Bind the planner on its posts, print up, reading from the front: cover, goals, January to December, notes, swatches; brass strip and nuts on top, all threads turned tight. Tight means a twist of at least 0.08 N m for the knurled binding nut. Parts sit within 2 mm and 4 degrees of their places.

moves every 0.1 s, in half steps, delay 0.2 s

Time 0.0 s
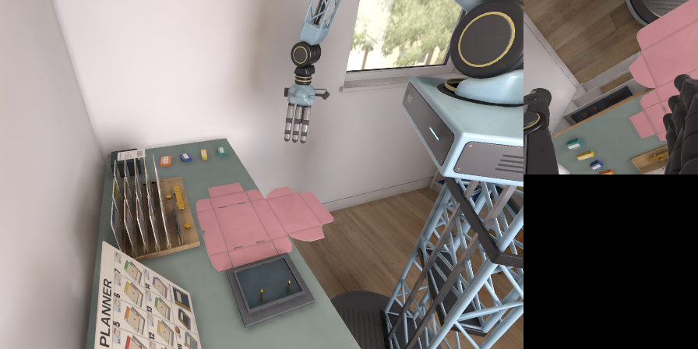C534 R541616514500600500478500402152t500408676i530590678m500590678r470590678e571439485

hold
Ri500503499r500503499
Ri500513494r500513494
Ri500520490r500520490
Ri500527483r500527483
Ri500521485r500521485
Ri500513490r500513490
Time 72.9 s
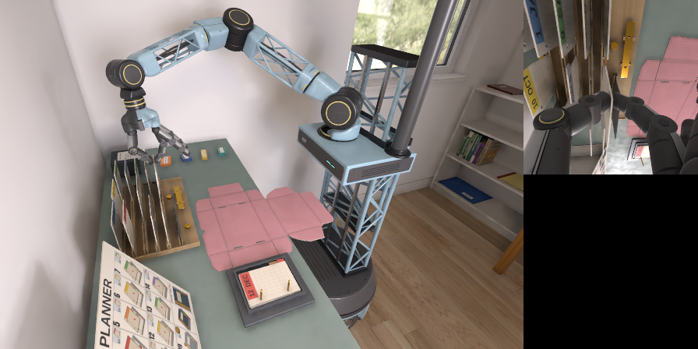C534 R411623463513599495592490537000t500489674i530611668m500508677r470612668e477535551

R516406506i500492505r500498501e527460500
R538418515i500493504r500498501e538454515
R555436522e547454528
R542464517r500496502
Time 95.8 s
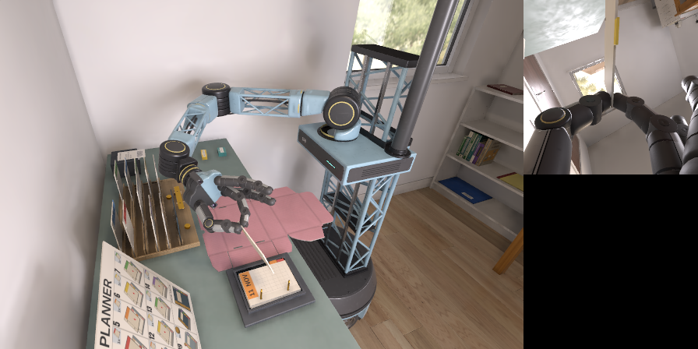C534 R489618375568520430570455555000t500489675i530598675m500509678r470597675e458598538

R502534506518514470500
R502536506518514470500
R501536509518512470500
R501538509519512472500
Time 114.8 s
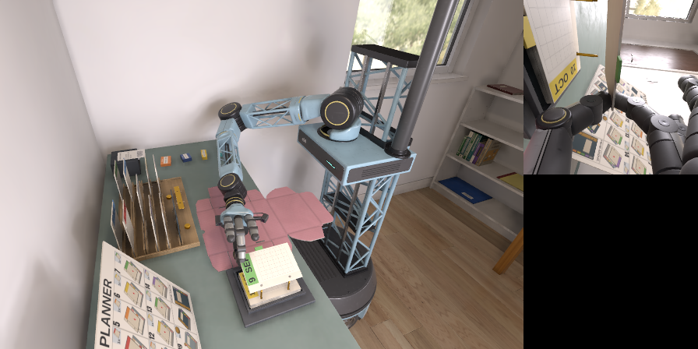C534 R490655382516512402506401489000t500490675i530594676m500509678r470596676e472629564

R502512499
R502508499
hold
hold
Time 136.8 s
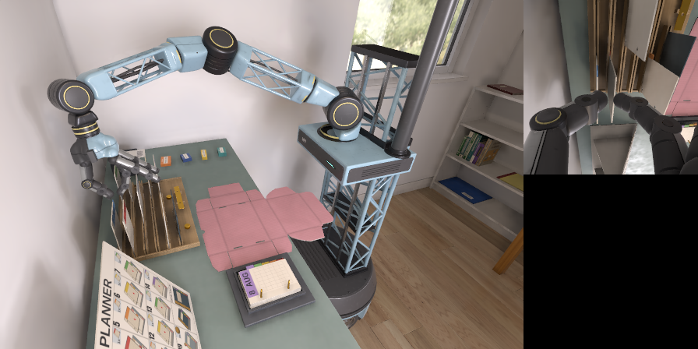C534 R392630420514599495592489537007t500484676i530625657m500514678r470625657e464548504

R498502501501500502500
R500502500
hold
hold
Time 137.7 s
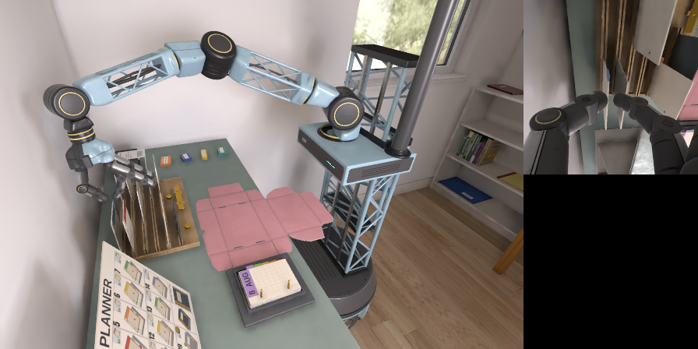C534 R391633419513599496592489537007t500484676i530625657m500514678r470625657e463551502

R502528499
R500520500
hold
R500504500
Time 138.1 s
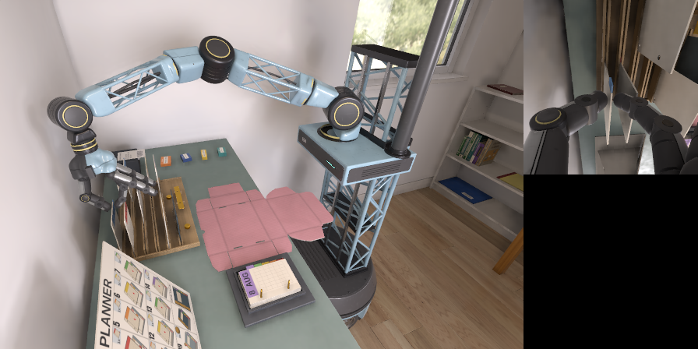C534 R390640419513599496592489537007t500484676i530625657m500514678r470625657e462553502

hold
hold
Rt500503500m500497500e497506507
R501504502t500505500m500496500
Rm500496500
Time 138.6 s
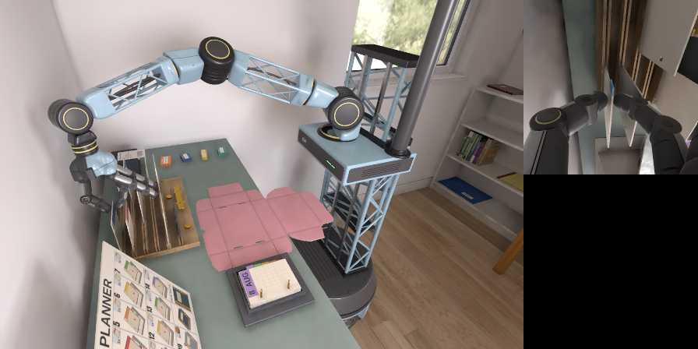C534 R390641419513599496592489537006t500484676i530625657m500513678r470625657e462553502

Rt500505500m500496500
R500496500t500505497i500499501m500491496r500498502
R500488500t500512494i500495504m500481490r500493506
R500468500t500517491i500491507m500473485r500493506
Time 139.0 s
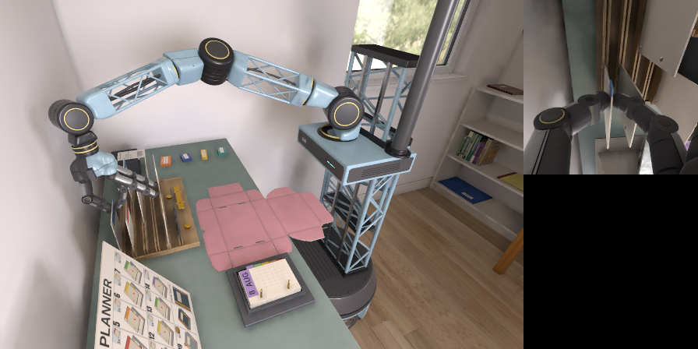C534 R390641419513599496592489537000t500487676i530625657m500510678r470625657e462554503

R500444500i500492506r500492506
R500422500t500517492i500492506m500474486r500492506
R500408500i500492505r500492506
R500402500i500492505r500492505
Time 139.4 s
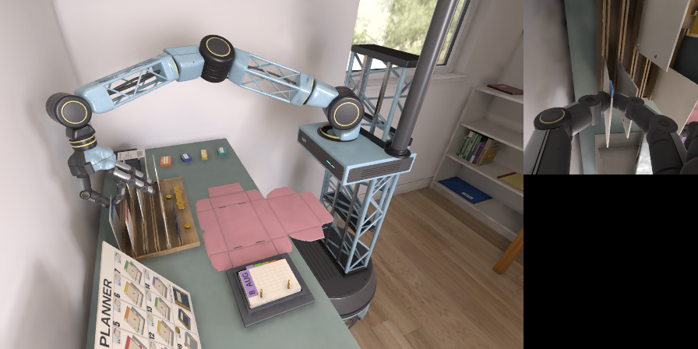C534 R390633419513599496592489537000t500489675i530616664m500508677r470616664e464549502

R503400500i500492505r500492505e515468490
R507402503i500492505r500492505
R515406507i500492505r500492505
R539418514i500492504r500493504
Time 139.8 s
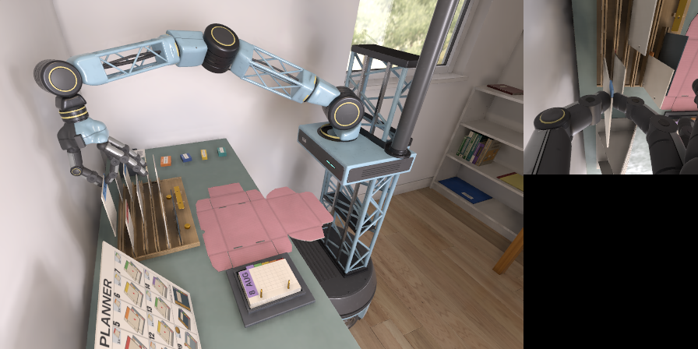C534 R391614419513599496592490537000t500489675i530607670m500508677r470607670e466543501

R557434521
R543462518i500496502
hold
hold
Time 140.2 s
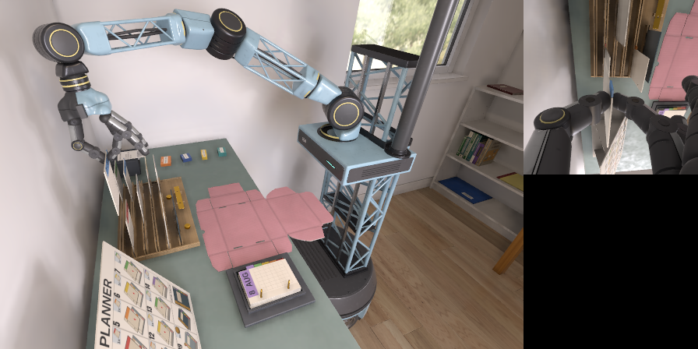C534 R399596423512599496593490537000t500489675i530597675m500508677r470599675e473530507

hold
R536498482487496492500t500514493i500498500m500477488r500499500
R571498461475492486500t500510496m500483492e499500550
R586498455471492484500t500507497i500499500m500487494r500498500e498504558
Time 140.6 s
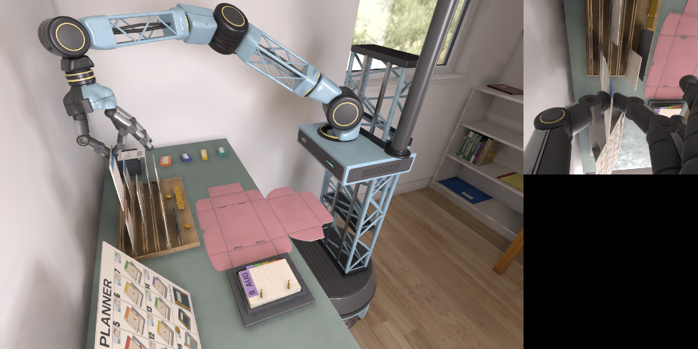C534 R400596422513599495592489537000t500489675i530596676m500508677r470598675e473530509

R588498454472492481500t500505498m500490496r500497501
R588500454472490481500t500504498m500493497
R586502455469490481500t500503499i500502500m500494498r500501500
R586504455469492481500i500505498m500495498r500504498
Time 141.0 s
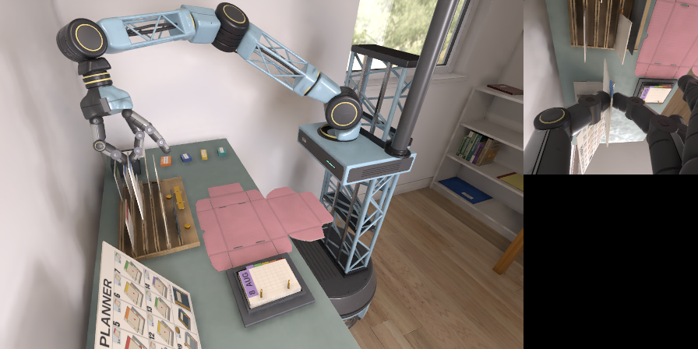C534 R416596413524595479589487544000t500488675i530594676m500509677r470596676e473530517

R587508453469492481500t500503499i500507497m500496498r500507497
R587510453469492481500t500502499i500508496r500508496
R585512454469490481500i500509495m500497498r500508495
R585514454469490481500i500508495m500497499r500508495
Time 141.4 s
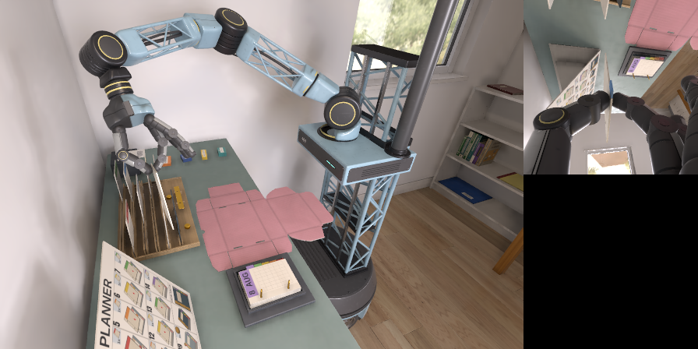C534 R435597403537585462584486552000t500487676i530599675m500509678r470599674e471535527

R587516453470492482500i500507496r500507496
R587518453470492482500i500505497r500506497
R587520453470492479500t500501500i500504497r500504497
R587522453470490479500i500503498m500497499r500502498
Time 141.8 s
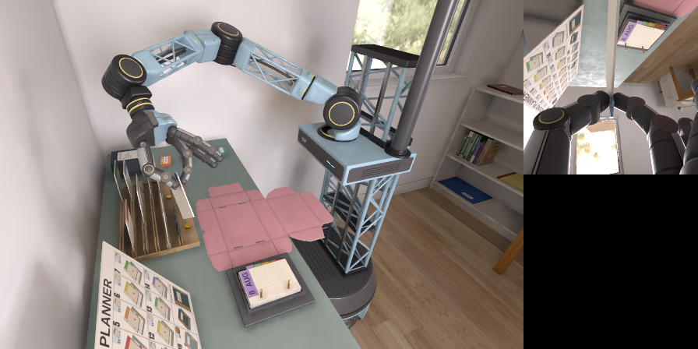C534 R454599392550570449579488561000t500487675i530609669m500510678r470609669e467546533

R585522454470490482500i500503498r500502498
R587520453470492482500
R585522454472492481500i500501499r500502499
R572518460474494484500
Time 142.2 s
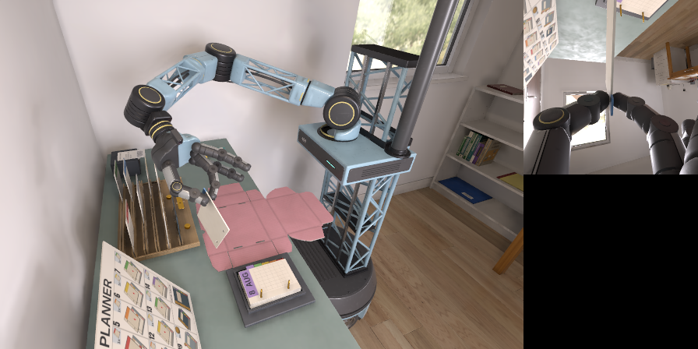C534 R474604381563548439572492569000t500487676i530614666m500510678r470613666e460569534

R555514468479496488500
R532508482
R513504493495498496500
hold
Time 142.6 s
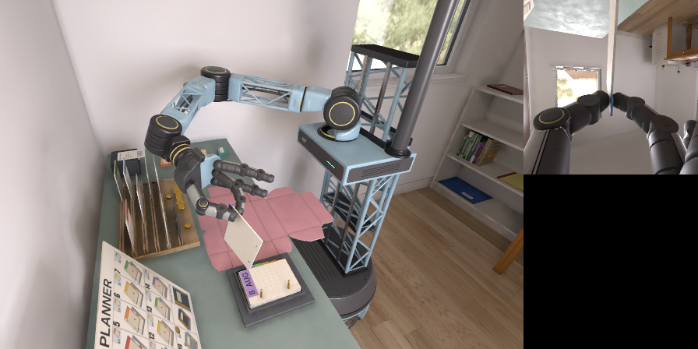C534 R488607373570532436569496573000t500487676i530614665m500510678r470615665e457584532

hold
Rt500504499i500501499m500495498r500501499e499512498
R501500502502500499500t500510496i500499501m500485494r500499501e500520503
R500506503504504492500t500516492i500495504m500475487r500494504e496536505
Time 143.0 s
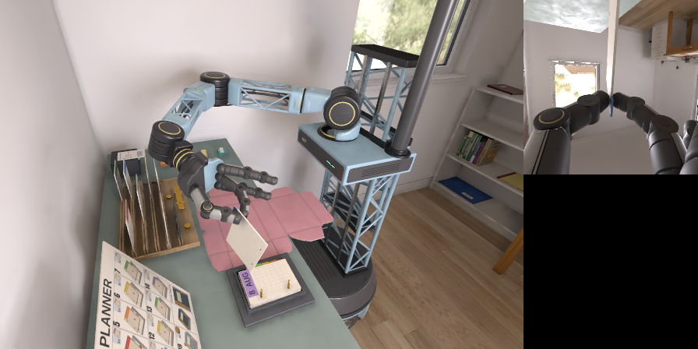C534 R489607373570530436568497573000t500487676i530614665m500510678r470615665e457586532

R500516503509508486500t500519490i500492505m500470483r500492505e500552510
R501524504514512478500t500519490i500492505r500492505e502558513
R499528506515514472500i500492505r500492505
R500528507515514470500t500519491i500492505r500492505
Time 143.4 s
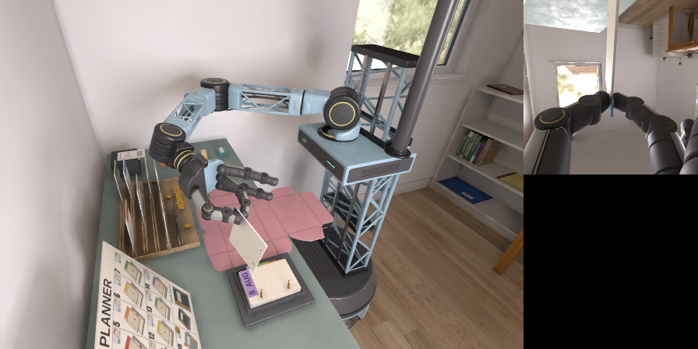C534 R489609373570529434570488570000t500489675i530609669m500508677r470609669e457596534

R500530507516514471500i500492504r500492504
R502532506518514470500
R502530506518514470500i500496502r500496502
R502530506516514471500i500497501r500497501
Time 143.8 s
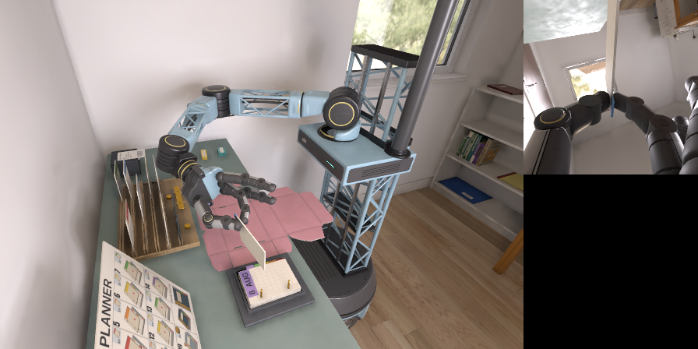C534 R489615374568522430572465559000t500489675i530599674m500508677r470599674e458601538

R502530506516514471500
R500532507516514471500
R500534507516514471500
R500536507518516470500
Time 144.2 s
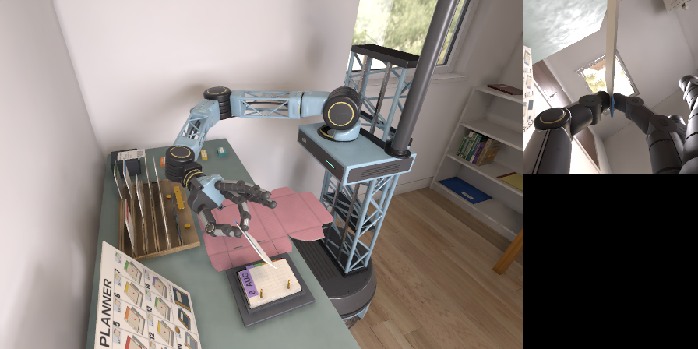C534 R489621375565516426568445548000t500489675i530595676m500508677r470595676e459604541

R503538508518516470500
R504538509516514471500
R501540509516514471500
R501540509518514470500
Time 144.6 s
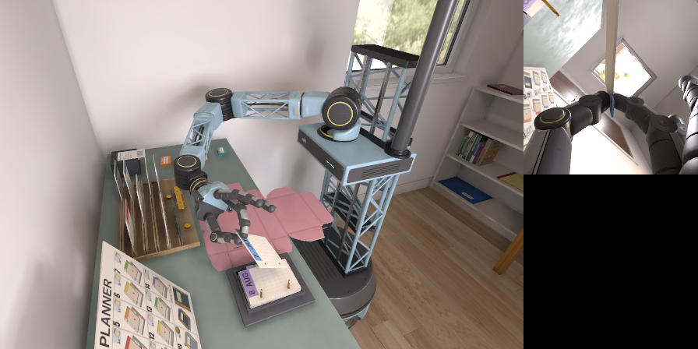C534 R490629377559512420558425532000t500489675i530595676m500508677r470595676e461607546

R501542509518514470500
R501544509516514471500
R503544508516514471500
R503544508518516470500
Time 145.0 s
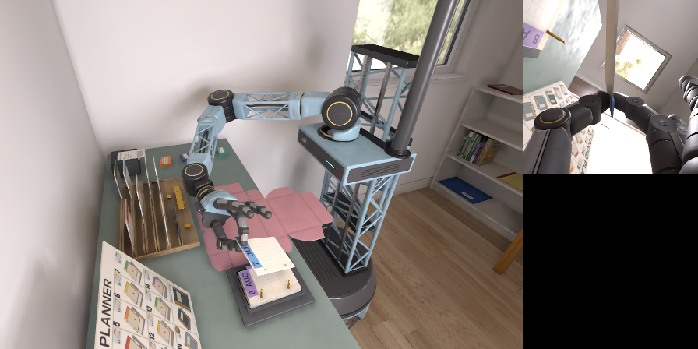C534 R490639379552510415540409514000t500489675i530595676m500508677r470595676e463611551

R501544509519516472500
R503542510518514470500
R501542509516514471500
R502536506514512478500
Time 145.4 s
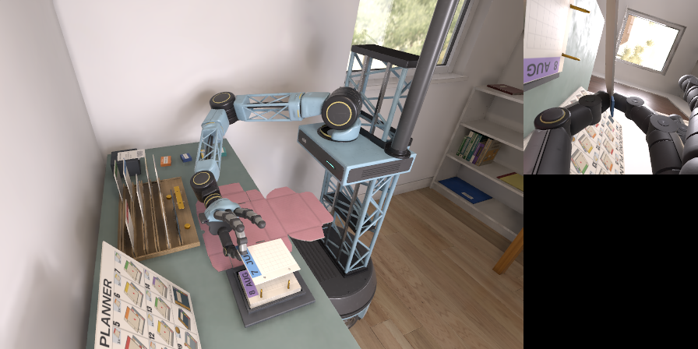C534 R490647380545510412522403500000t500489675i530595676m500508677r470595676e464614554

R503526505510508483500
R500512503506504491500
R498504501
hold
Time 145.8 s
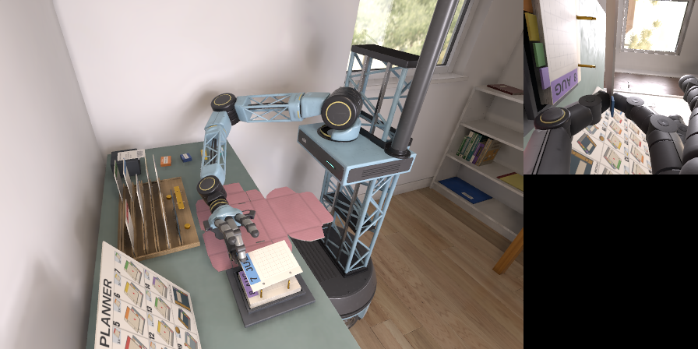C534 R490655381540512409503401489000t500489675i530595676m500508677r470595676e466616556

hold
R501504502501504502500
R504506502503508500500
R505506504501510502500
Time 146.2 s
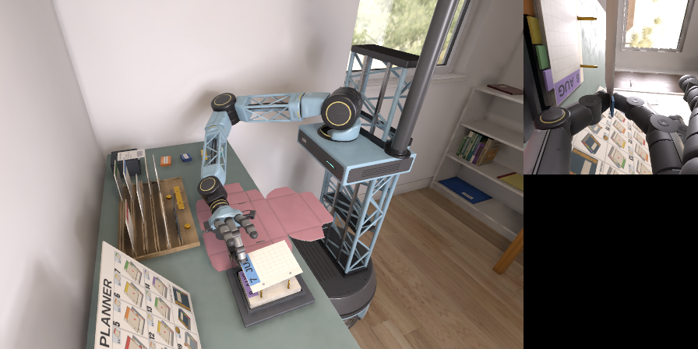C534 R490655381539512409503401488000t500489675i530595676m500508677r470595676e465616556

R505506504502510503500
R504506502
R503504500501504502500
hold
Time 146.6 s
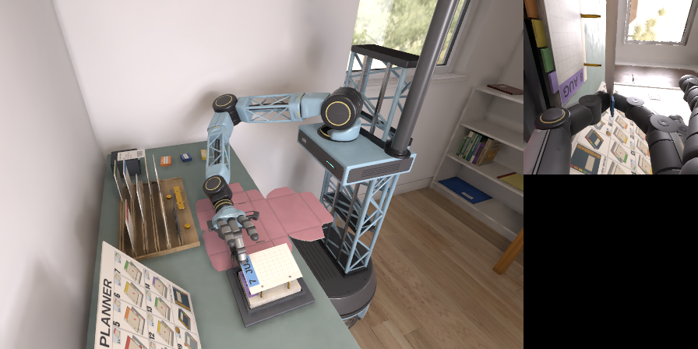C534 R491657382532514407504401486000t500489675i530595676m500508677r470595676e467617559

hold
hold
R499502498
R500504497
R500508497
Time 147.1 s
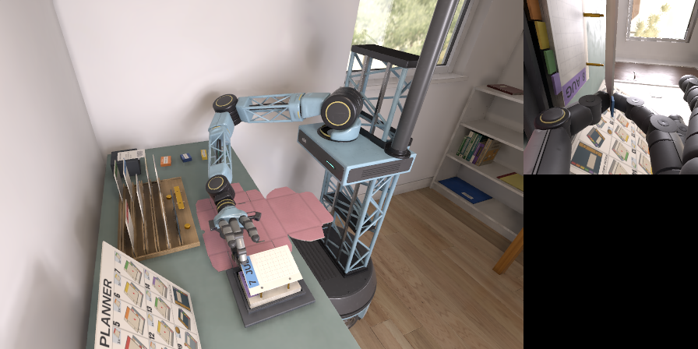C534 R491657382531515406504401486000t500489675i530595676m500508677r470595676e467618559

R500510500
R498514501
R500514500
R502512499503500500500
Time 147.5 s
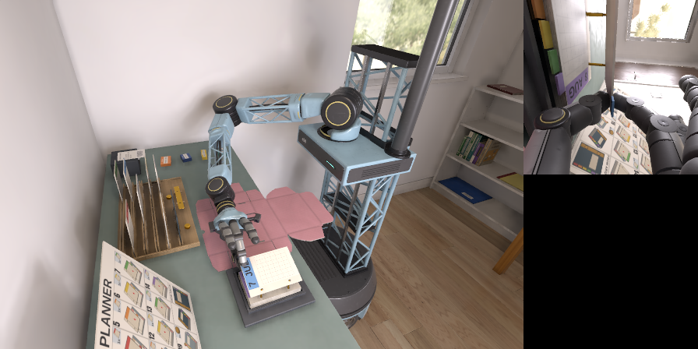C534 R491659382531515406504401486000t500489675i530595676m500508677r470595676e467619559

R502508499507500503500
R502506499510500503500
R503504498510500503500
R502502499
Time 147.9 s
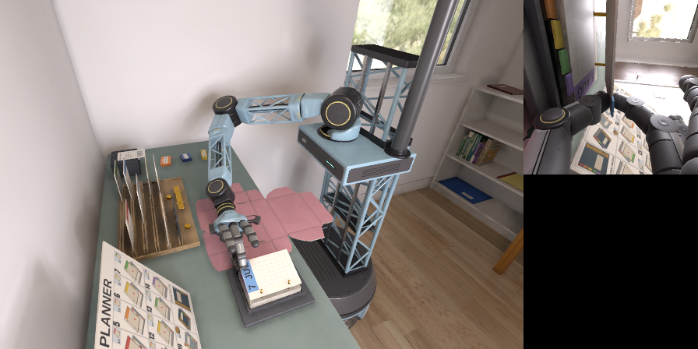C534 R491661382531518407505402483000t500489675i530595676m500508677r470595676e466616557

hold
hold
hold
Rt500510496m500484493
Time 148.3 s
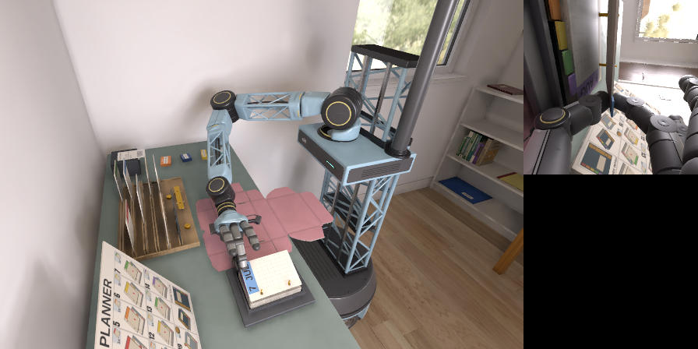C534 R491662381531521407506402480000t500489675i530595676m500508677r470595676e465613556

R497498500t500500499m500499500
R495496496t500499500m500501500
R489494495
R470496489t500500499m500500499
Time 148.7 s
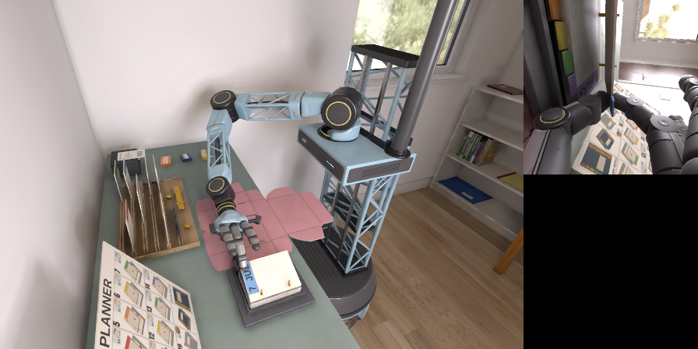C534 R491662381531521407506402480000t500488675i530595676m500509678r470595676e465613556

R455494485501498502500t500499499m500500499
R461474491504492509500t500498500m500502500e483432473
R480448502506484515500i500508496m500503500r500508496e483390476
R489430513508478521500i500519490r500519490e489370481
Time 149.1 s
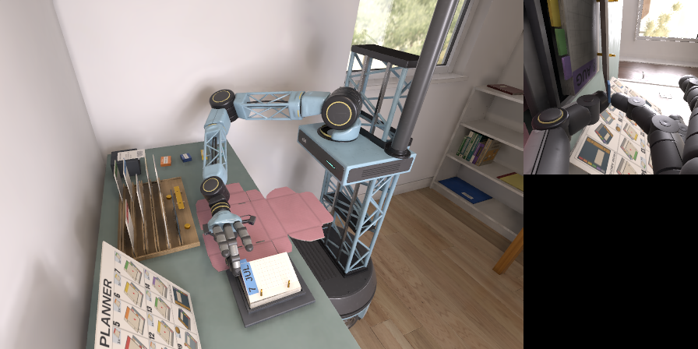C534 R484660379532522408508402479000t500486675i530595676m500510677r470595676e462606552

R492426516510474525500i500520488m500502501r500520488e496376481
R484432522511474526500t500499501i500517488r500517488e503378480
R476442525510472525500i500512491r500512491e507386475
R465452527510472525500i500508494r500508494
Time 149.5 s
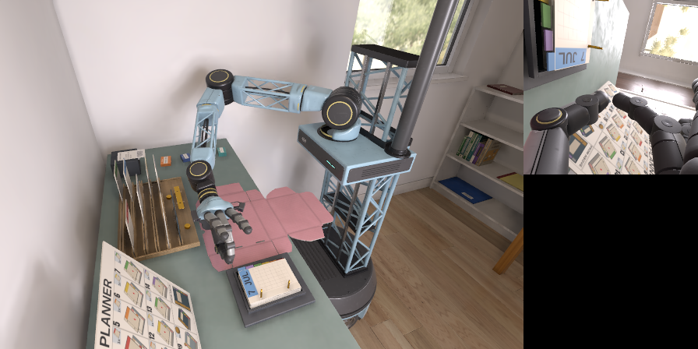C534 R482646382542534416527407476005t500485675i530614666m500513678r470614666e461580548

R457462529510472525500t500499500i500504497r500504497
R449470532511472526500i500501499r500501499
R443476534511472526500
R440482533511472526500i500501499r500501499
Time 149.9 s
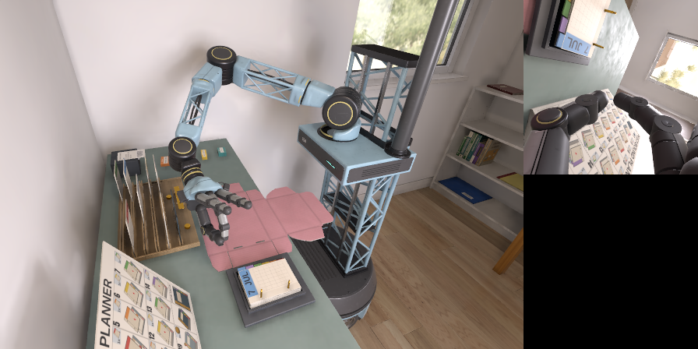C534 R475638388549546426546414477006t500484676i530624658m500514678r470624658e463565544

R438486534510474525500
R437486535510474525500
R438486537511472526500
R438486534511472526500
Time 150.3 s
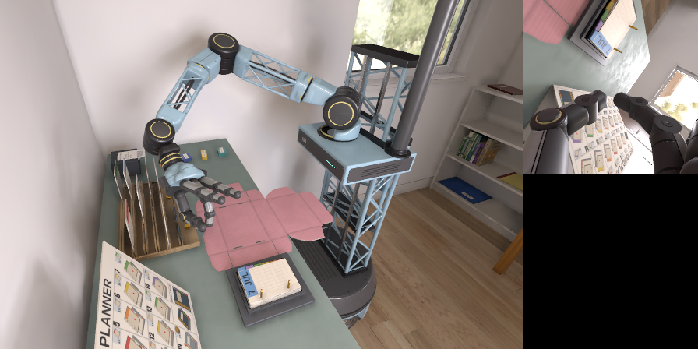C534 R463634395552561440565426482007t500484676i530623659m500514678r470623659e465554539

R438486534511474526500
R438488537511474526500
R438488537511472526500i500502498
R438488534513472525500
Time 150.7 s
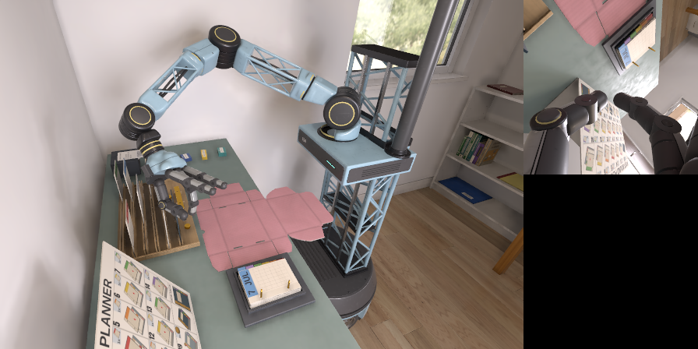C534 R448630404549576457582443493007t500484676i530623659m500514678r470623658e467545531

R438488534514474527500
R440488536513474528500
R441488538511474526500i500503497
R438488537511474526500
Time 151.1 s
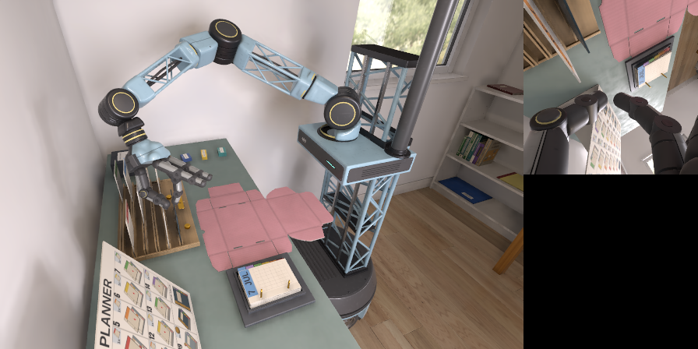C534 R436628411542586471590458505007t500484676i530623659m500514678r470623658e468542526

R437490535511472526500
R436492534513472528500e501498487
R432496532511474526500
R420512523510478525500
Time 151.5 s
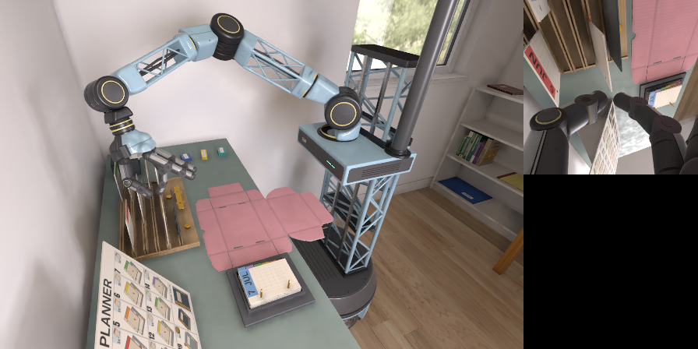C534 R423625419530594484594474521007t500484676i530622659m500514678r470623658e469537522

R414528510508482521500
R425538495
R446536490502496506500
R471524491
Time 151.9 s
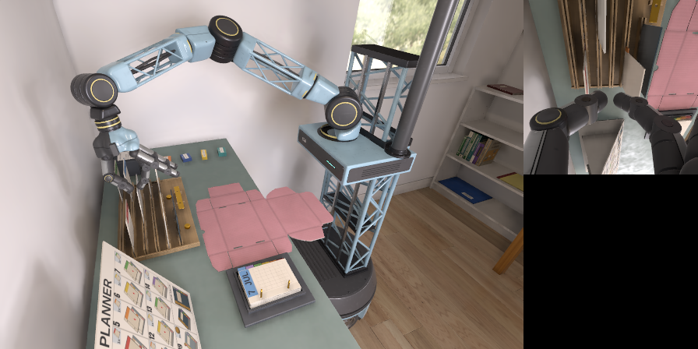C534 R404627424514599495592489536007t500484676i530622659m500514678r470623658e466542514

R490510497501500502500
hold
R500502500
hold
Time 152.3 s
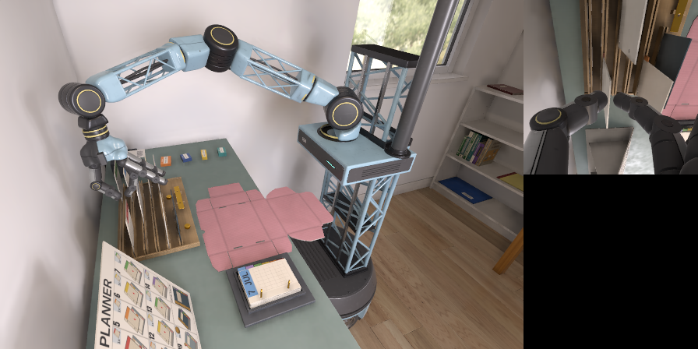C534 R399631422513599496592489537007t500484676i530622659m500514678r470623658e465545511

hold
R501516502
R502532503
R502540503
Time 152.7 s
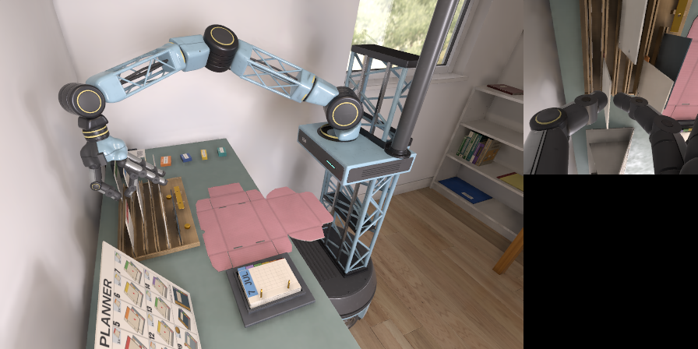C534 R399631422513599496592489537007t500484676i530622659m500514678r470623658e465545511

R501536502e493520507
R503530500
R500522500
R500510500
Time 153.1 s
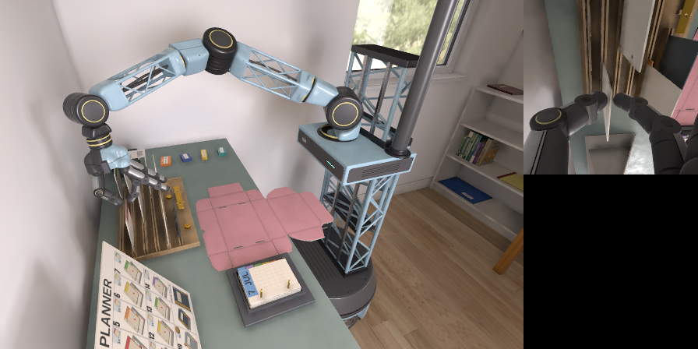C534 R399639423513599496592489537007t500484676i530622659m500514678r470623658e463549512

hold
hold
hold
R500502500t500502500i500502498m500498500
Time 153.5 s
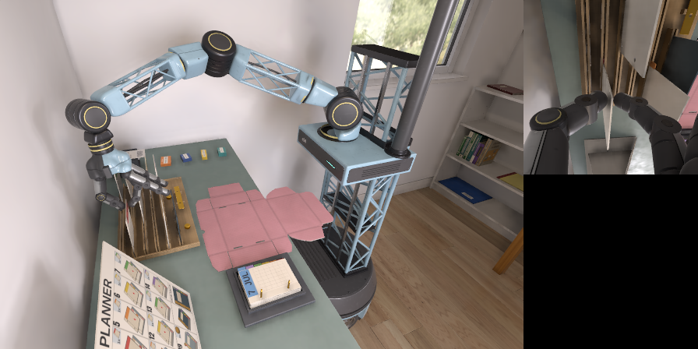C534 R399642423513599496592489537007t500484676i530622659m500514678r470623658e463550512

Rt500505500m500494500
R500502500t500505500
Rt500505500i500503497m500495500
R500494500t500503498m500494497r500501499
R500486500t500509495i500500499m500483491r500498501
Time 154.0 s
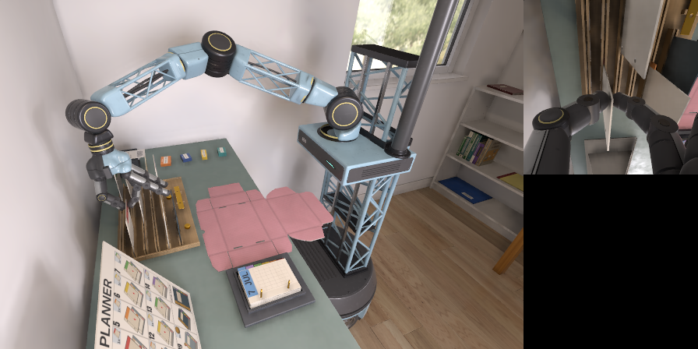C534 R399642423513599496592489537000t500487676i530621660m500510679r470623658e463550512

R500466500t500516492i500497503m500474486r500495505
R500446500t500518491i500494505m500473485r500492506
R500422500i500494505m500473485r500493505
R502408499i500493505r500492506e515464497
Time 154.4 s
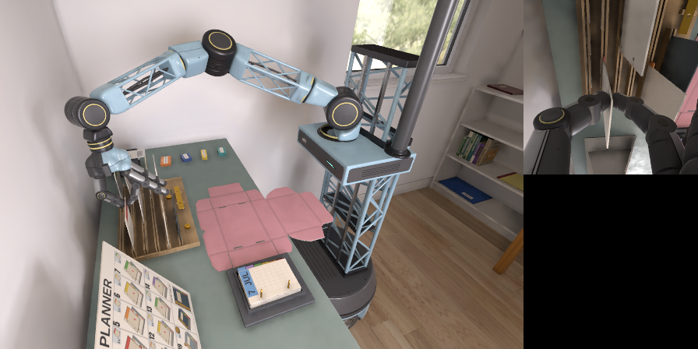C534 R399639423513599496592489537000t500488675i530618663m500508678r470619662e464548512

R500400500i500495504r500492505e516464496
R501402502i500496503r500492505e517464493
R507402503e520462493
R516406506r500494503e523458501
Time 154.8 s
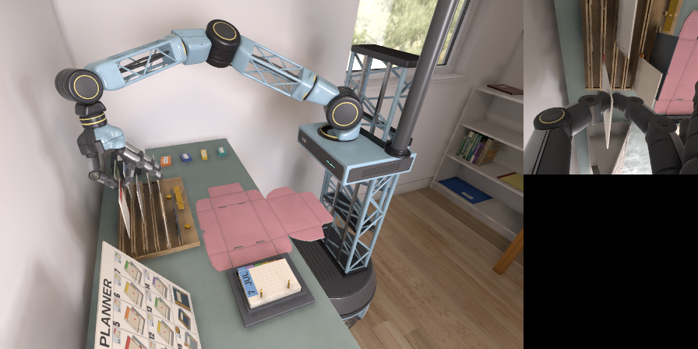C534 R399620423513599496592490537000t500488675i530611668m500508678r470609669e467541512

R538418515e528450522
R555436522r500495502e532446538
R542464517r500495502
Rr500495502
